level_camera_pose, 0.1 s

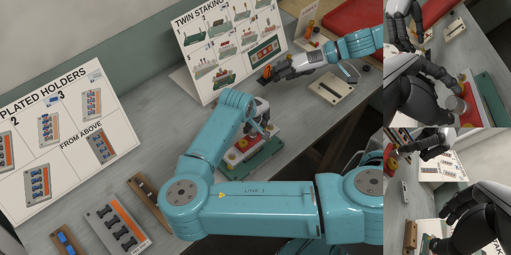R 251 835 795, -47 84 27, -87 -38 -31, 33, tips 15 23 124, 24 71 125, 6 71 125. L 155 866 632, 0 100 0, -57 0 -82, 7, tips 0 -30 124, 31 -59 126, 7 -45 69. Base. Camera 1006, -2 81 59, 100 2 0
R563709449453584527413462469033t500500500i500500500m500500500 L539717408500600500443500418007t500500500i500500500m500500500 B500500500

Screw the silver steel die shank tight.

Ri501500500m499501500 L539717408500600500443500418016t512507500i488493500m500500499
